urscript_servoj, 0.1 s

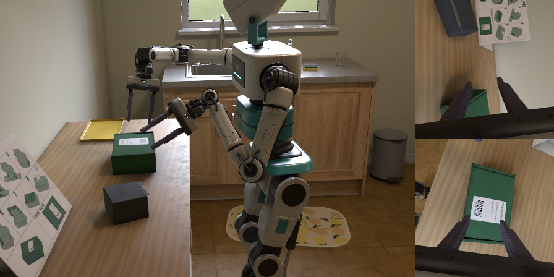R joints 90 32 -80 92 90 -79 -30, 535 -62 151, 18 31 -93, 98 -3 18, 71. L joints 20 17 -35 137 -19 -98 124, 510 178 157, 88 14 -46, 46 -1 89, 60. Torso joints 394. Base. Camera 562 1748 727, -15 -93 -35, -98 17 -2
servoj([1.5681, 0.5587, -1.3978, 1.6041, 1.5764, -1.3717, -0.5237]) # right
rq_move(115) # right
servoj([0.3515, 0.2947, -0.6048, 2.3898, -0.3257, -1.7072, 2.1711]) # left
rq_move(135) # left
set_torso([0.394])
set_base([0.000, 0.000, 0.0000])

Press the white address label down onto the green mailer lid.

servoj([1.6314, 0.6362, -1.3669, 1.5618, 1.6602, -1.4438, -0.6308]) # right
rq_move(96) # right
servoj([0.3536, 0.2938, -0.6045, 2.3900, -0.3253, -1.7100, 2.1697]) # left
set_torso([0.393])
